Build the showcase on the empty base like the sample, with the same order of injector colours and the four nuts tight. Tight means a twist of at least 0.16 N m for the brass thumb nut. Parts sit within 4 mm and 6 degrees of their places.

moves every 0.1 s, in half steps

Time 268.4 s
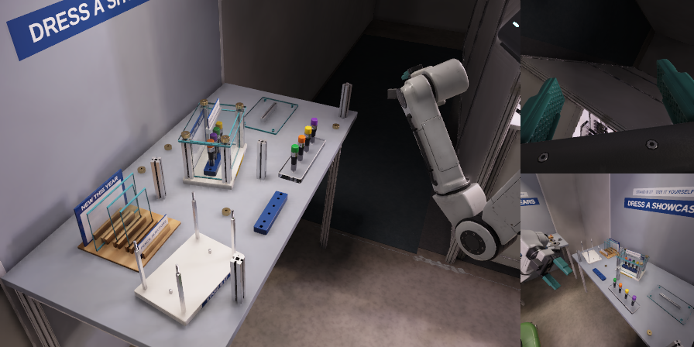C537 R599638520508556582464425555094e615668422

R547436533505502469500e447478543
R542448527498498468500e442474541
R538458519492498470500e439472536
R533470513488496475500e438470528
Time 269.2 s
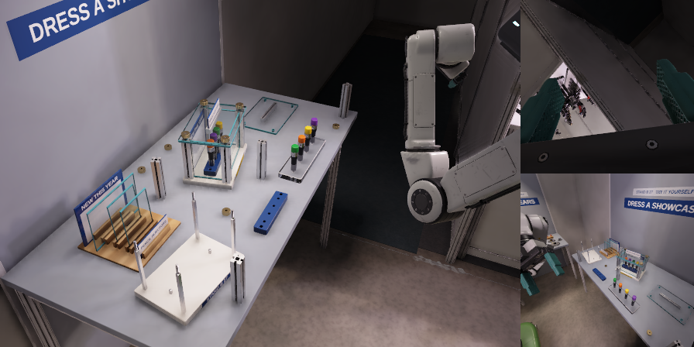C537 R613625526525561576436452560094e590656434

R505524482473488486500e437466494
R499532479472484487500e439464489
R492540475471482490500e442466486
R486546471469480491500e443466483
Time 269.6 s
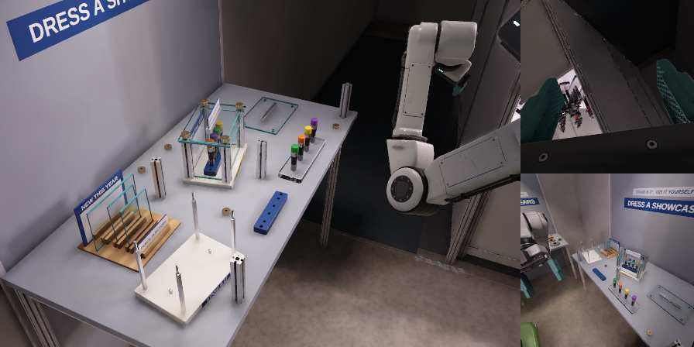C537 R613631522523573565425470560094e577649432

R480548467469480491500e446466479
R477550462468478493500e450466475
R473554458469476495500e454468473
R471554454470476497500e457468470
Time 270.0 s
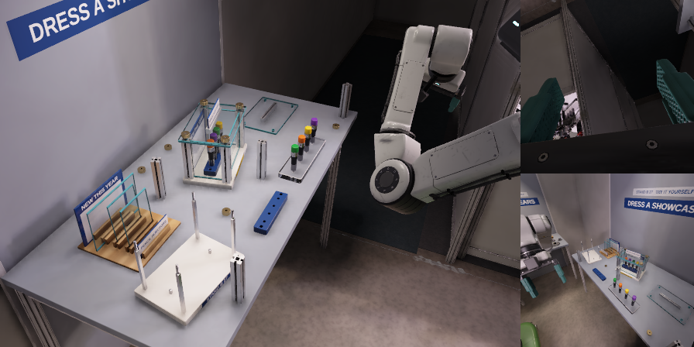C537 R608642514517585550415487551094e566642426

R468552451470476497500e459470471
R467550449471474499500e464470471
R467550449473474500500e467472469
R466546448474474501500e470472470
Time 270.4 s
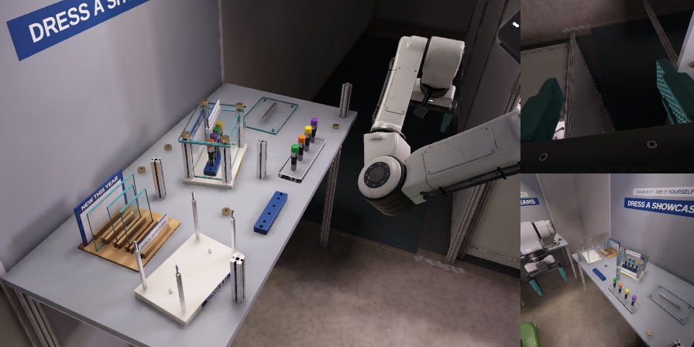C537 R601654503510594534406498535094e558637419

R466542448474476501500e473474471
R469538448476476500500e477476471
R471536449479478501500e480478472
R473532453480480501500e483480473
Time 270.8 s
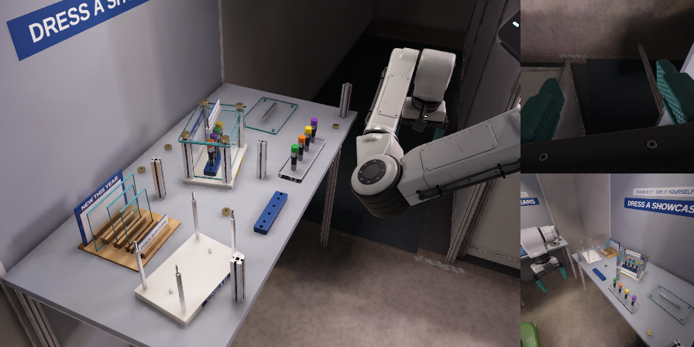C537 R594663492505598519402501518094e553631413

R474528455481480502500e484482476
R477524458484482503500e486482480
R482522462486484502500e489486481
R484518466487486502500e491488482
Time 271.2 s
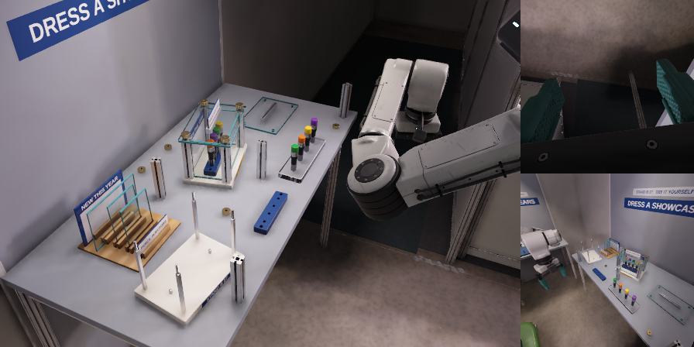C537 R589668483501600507400501504094e550628408

R487514473489488501500e493490486
R490510478492492502500e495492489
R492508484494494501500e495494494
R495504489e497496495
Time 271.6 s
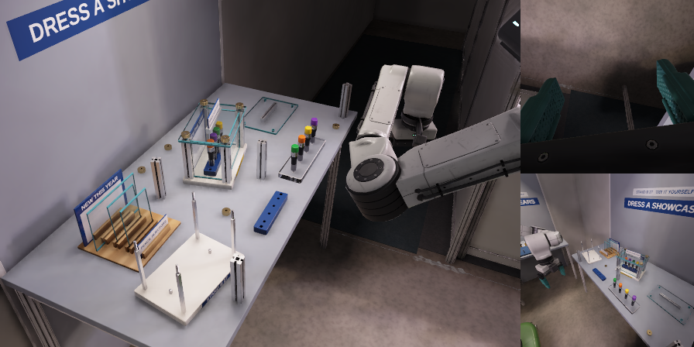C537 R587671478500600501400500497094e549626405

R497500495498498501500
R499500498
hold
hold
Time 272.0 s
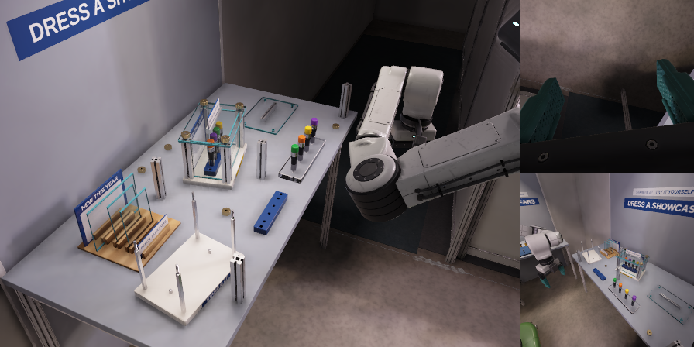C537 R586671477500600500400500496094e549626405

hold
R478496486500486500500e485476478
R453494467500472500500e480466450
R433492448500460500500e481460423
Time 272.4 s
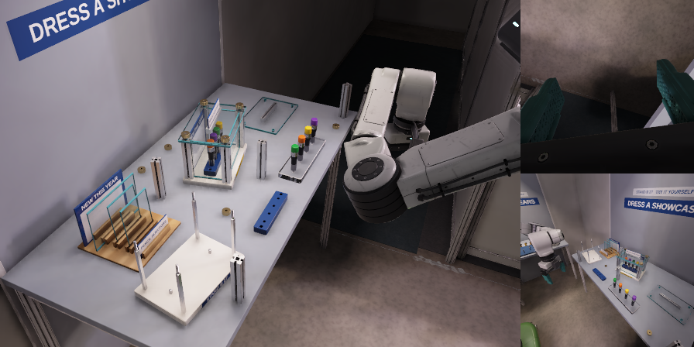C537 R580671473500600500401500483094e546622400

R426492438500454500500e490462409
R424490430500450500500e502474402
R428492424500448500500e516490399
R434492418500448500500e527498398
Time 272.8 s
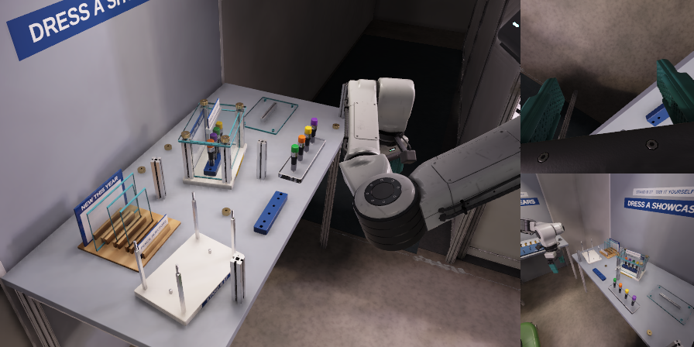C537 R564669458500600500415500448094e547617380

R439492414500450500500e535498401
R444494411500450500500e541498405
R450494409500448500500
R457494405498448501500
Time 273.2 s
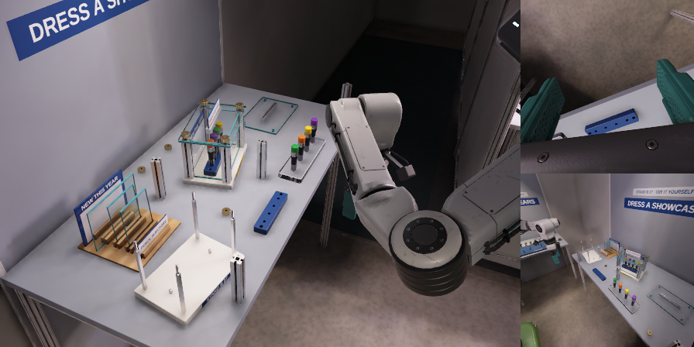C537 R552667438500600501440500420094e555617358

R462496403498450501500
R469496399500450500500
R475496397500448500500e570496420
R484496397500448500500e574494427
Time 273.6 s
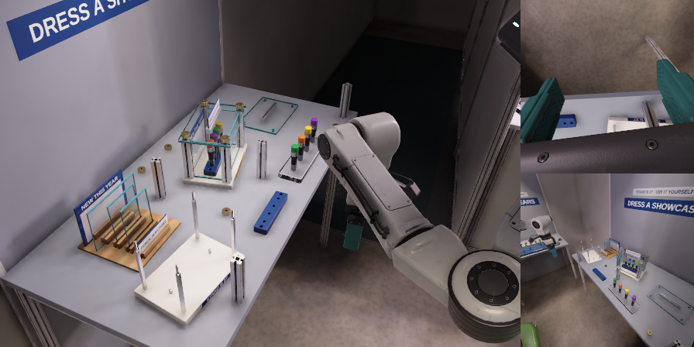C537 R546667417500600501475500403094e569617340

R490498396497448499500e579498433
R498498394499448498500e586500439
R503500394500448500500
R510500395498448501500
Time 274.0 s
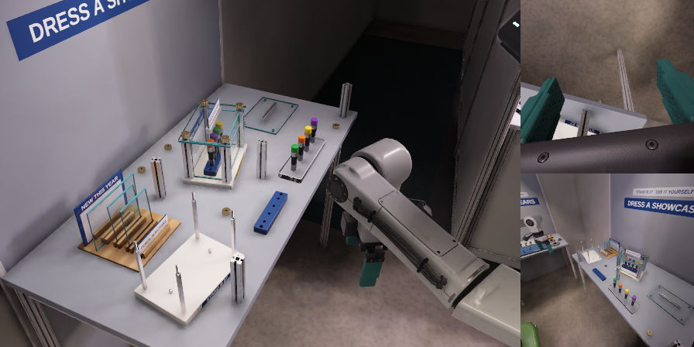C537 R545667394500600500514500401094e588617327

R517498397498448501500
R525498399500446500500
R532500400500446500500
R538500404499448498500e603496475
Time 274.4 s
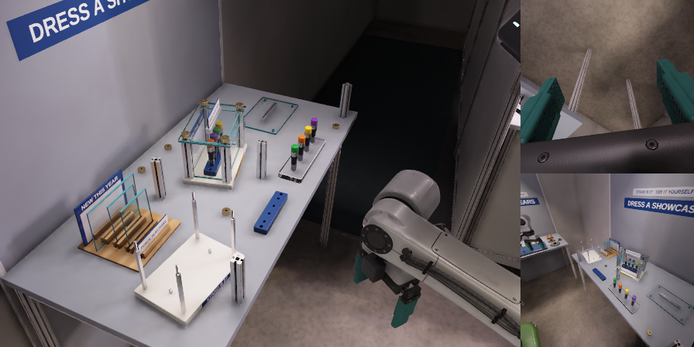C537 R551667373500600500551500414094e610618319

R543500409499450498500
R542500420500456500500
R536500441500464500500
R522498467498480501500
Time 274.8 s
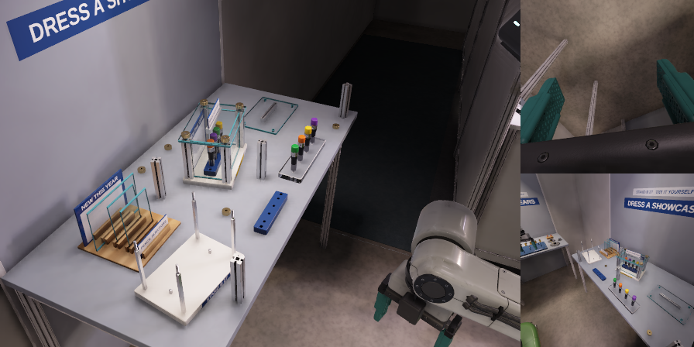C537 R559667357500600500574500433094e629618317

hold
R502500499499500498500
R500500500
R500500500500500500500
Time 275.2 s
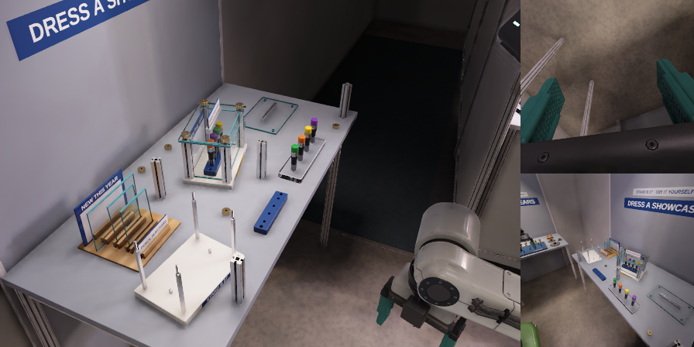C537 R559667357500600500575500434094e631618317

hold
B502499500
B506497499
B510495499
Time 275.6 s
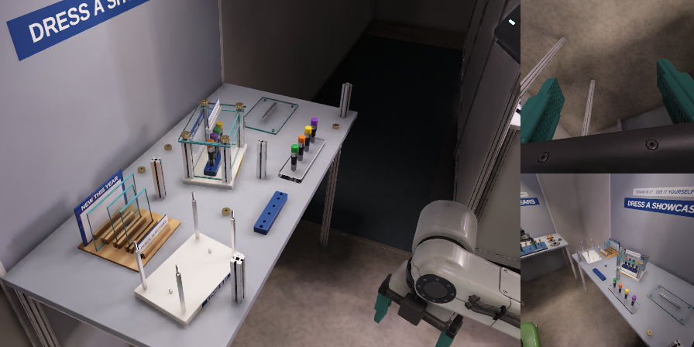C537 R558667359500600500575500434094e630618318

B514494499
B518492499
B521490498
B525489498
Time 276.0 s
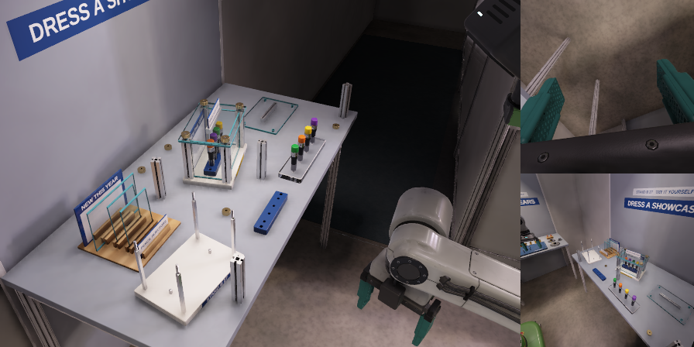C537 R551667366500600500574500433094e624618324

B528487498
B531486497
B534484497
B537483497
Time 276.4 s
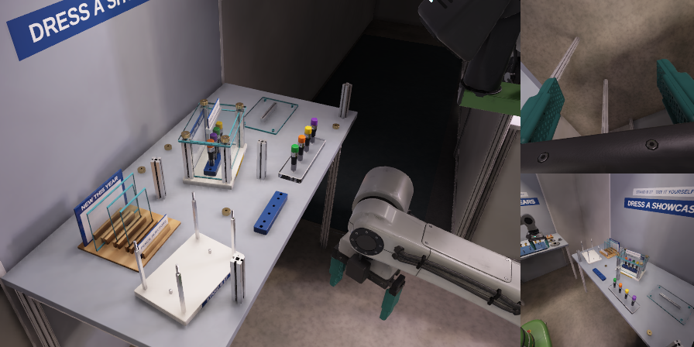C537 R540667379500600500574500433094e613618336

B539482497
B540481497
B542481496
B543481496
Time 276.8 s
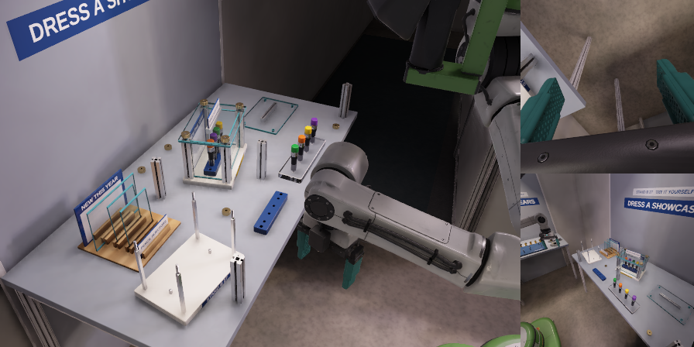C537 R526667395500600500573500432094e598618351

B544480497
B544479497
B544479496
B543480496
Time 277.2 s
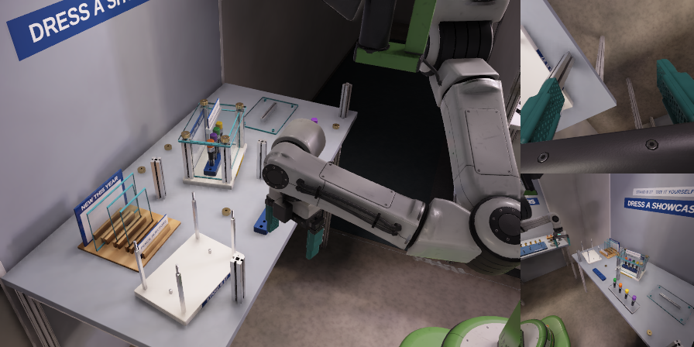C537 R511667413500600500572500431094e583618368

B542481496
B542481496
B540482497
B538483497
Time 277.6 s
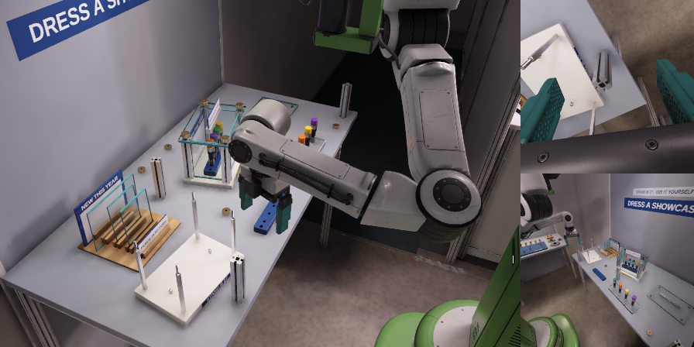C537 R497667429500600500572500430094e568618384

B536483497
B533484497
B530486497
B527488498
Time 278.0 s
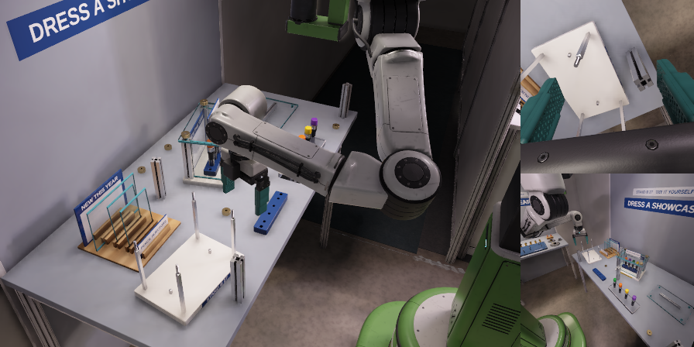C537 R487667443500600500571500430094e557618397

B524490498
B520491498
B516492499
B512494499
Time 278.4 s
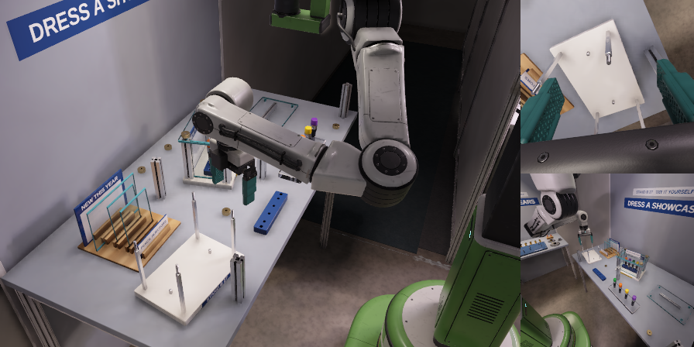C537 R480667450500600500571500429094e550618405

B509496499
hold
hold
hold
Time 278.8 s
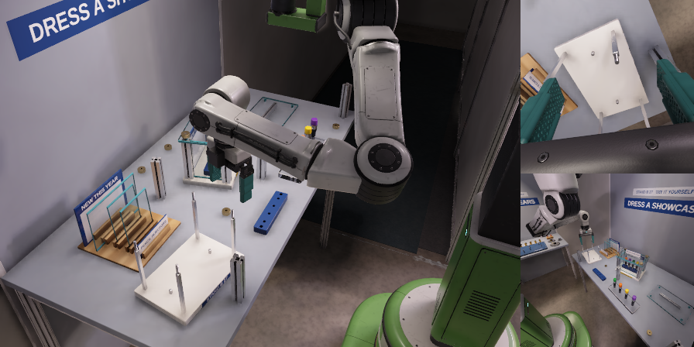C537 R479667452500600500571500429094e548618407

hold
hold
hold
R503484507500514500462e494472487
R510474515500530500500e487446477
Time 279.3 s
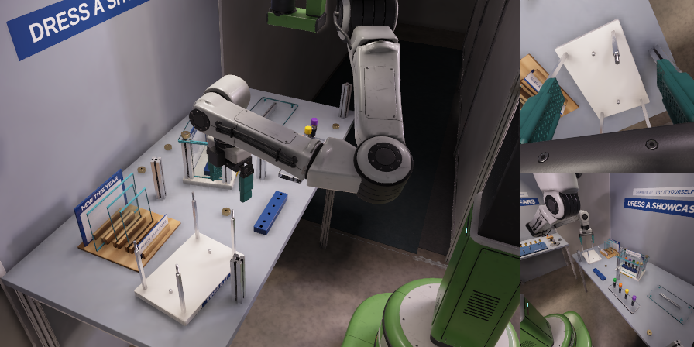C537 R480665452500600500568500427094e548616406

R516488524500546500500e487454482
R520510533500558500500e492480493
R522524536500566500500e493494499
R522528536500568500500e490494498
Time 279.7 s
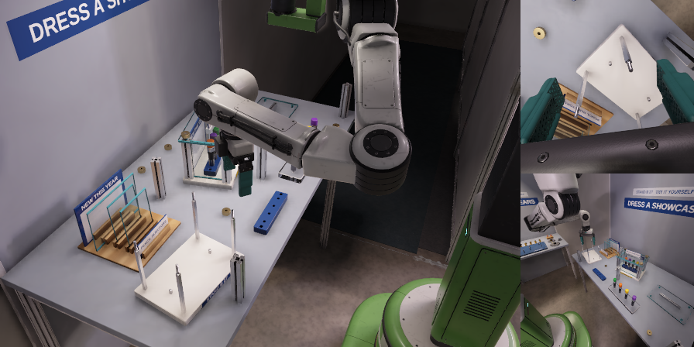C537 R483666458500600500533500406090e546610404

R521530534500566500500e488494499
R521530534500566500500e486494498
R522530536500566500500e485498501
R522530536500566500500e487508504
